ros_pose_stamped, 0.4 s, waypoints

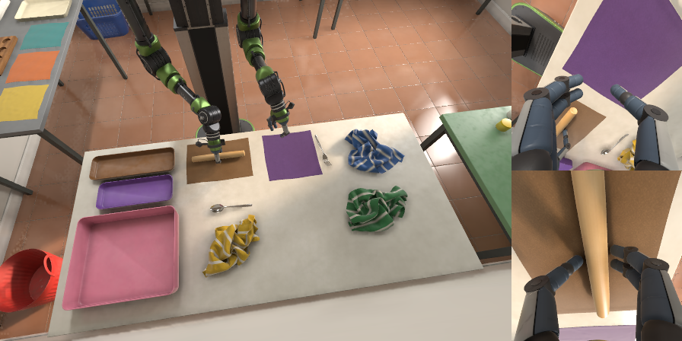R 432 -1 20, 0 0 -100, -100 0 0, 39, tips 0 -29 145, 12 27 147, -12 27 147. L 403 292 132, 0 0 -100, 85 52 0, 40, tips 0 29 146, 12 -28 147, -12 -28 147. Base. Camera 1044 117 1057, -44 5 -90, 13 99 -1
right_pose: {position: {x: 0.4315, y: -0.0011, z: 0.0198}, orientation: {x: 0.706, y: -0.708, z: -0.001, w: 0.001}}
right_gripper: {position: 0.0389}
right_thumb: {thumb_x: 0.0000, thumb_y: -0.0289, thumb_z: 0.1448}
right_index: {index_x: 0.0115, index_y: 0.0271, index_z: 0.1467}
right_middle: {middle_x: -0.0115, middle_y: 0.0272, middle_z: 0.1467}
left_pose: {position: {x: 0.4034, y: 0.2922, z: 0.1322}, orientation: {x: 0.490, y: 0.872, z: 0.002, w: 0.000}}
left_gripper: {position: 0.0396}
left_thumb: {thumb_x: 0.0000, thumb_y: 0.0290, thumb_z: 0.1455}
left_index: {index_x: 0.0115, index_y: -0.0277, index_z: 0.1466}
left_middle: {middle_x: -0.0115, middle_y: -0.0277, middle_z: 0.1466}
base: {forward: 0.0000, left: 0.0000, turn_left: 0.000}

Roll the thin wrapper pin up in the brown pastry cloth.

right_pose: {position: {x: 0.4314, y: -0.0005, z: 0.0234}, orientation: {x: 0.706, y: -0.708, z: -0.001, w: 0.001}}
right_gripper: {position: 0.0436}
right_thumb: {thumb_x: 0.0000, thumb_y: -0.0312, thumb_z: 0.1453}
right_index: {index_x: 0.0115, index_y: 0.0300, index_z: 0.1467}
right_middle: {middle_x: -0.0115, middle_y: 0.0301, middle_z: 0.1467}
left_pose: {position: {x: 0.4017, y: 0.2861, z: 0.1306}, orientation: {x: 0.502, y: 0.865, z: 0.001, w: 0.000}}
left_gripper: {position: 0.0398}
left_thumb: {thumb_x: 0.0000, thumb_y: 0.0288, thumb_z: 0.1458}
left_index: {index_x: 0.0115, index_y: -0.0276, index_z: 0.1468}
left_middle: {middle_x: -0.0115, middle_y: -0.0276, middle_z: 0.1468}
